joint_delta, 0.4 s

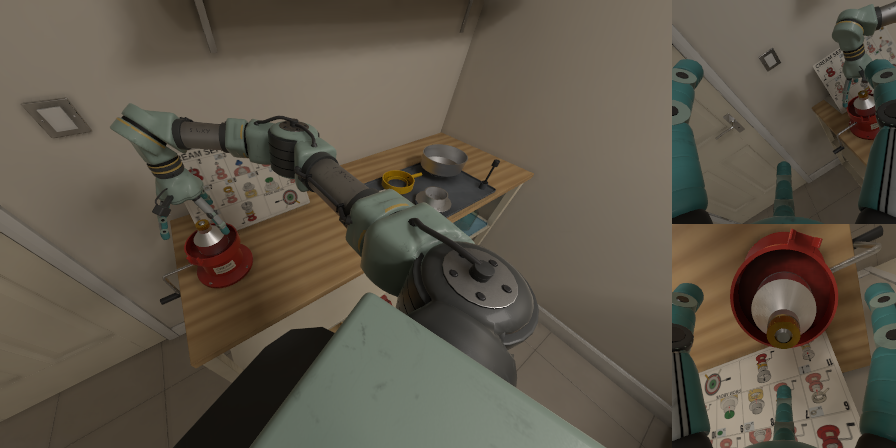R joints 90 24 -83 66 -134 120 166, 617 -175 201, 0 -1 -100, 97 26 0, 142, tips 0 -82 147, 71 41 147, -71 41 147. L joints 65 60 -15 143 -133 79 -68, 441 187 518, 80 -60 -9, -60 -80 3, 142, tips 0 82 147, 71 -41 147, -71 -41 147. Torso joints 378. Base. Head -52 45. Camera 77 -63 615, 43 -56 -71, -79 -62 0

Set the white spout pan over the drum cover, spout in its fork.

R515574517619475486414500t500500499i500500500m500500500 L495501501503498498501500 T502 B500500500 E500500
